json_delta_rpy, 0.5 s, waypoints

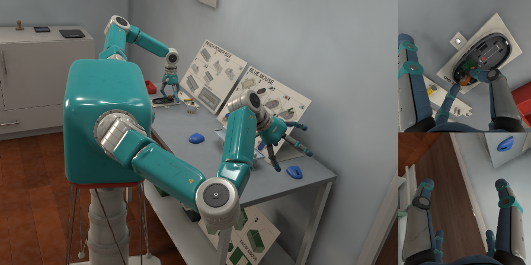R 522 -314 270, 77 -5 -64, 60 38 70, 126, tips 0 -73 123, 72 0 123, 0 72 123, -72 0 123. L 335 597 37, 1 0 -100, -97 -25 -1, 29, tips 0 21 123, 95 0 109, 0 -21 123, -95 0 110. Base. Camera -8 -1124 795, 25 84 -48, 97 -24 10

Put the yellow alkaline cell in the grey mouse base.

{"right": {"position": {"x": -0.1, "y": -0.1, "z": 0.0}, "rotation": {"roll": 0.4, "pitch": 0.4, "yaw": -0.3}, "thumb": {"thumb_x": 0.0, "thumb_y": 0.1, "thumb_z": 0.0}, "index": {"index_x": -0.1, "index_y": 0.0, "index_z": 0.0}, "ring": {"ring_x": 0.1, "ring_y": 0.0, "ring_z": 0.0}}, "left": {"position": {"x": 41.2, "y": 0.1, "z": 40.0}, "rotation": {"roll": 0.1, "pitch": 0.1, "yaw": -0.6}, "grip": 0.47, "thumb": {"thumb_x": 0.0, "thumb_y": 15.8, "thumb_z": 0.0}, "index": {"index_x": 0.7, "index_y": 0.0, "index_z": -0.1}, "middle": {"middle_x": 0.0, "middle_y": -15.6, "middle_z": 0.0}, "ring": {"ring_x": -2.1, "ring_y": 0.0, "ring_z": -2.1}}}
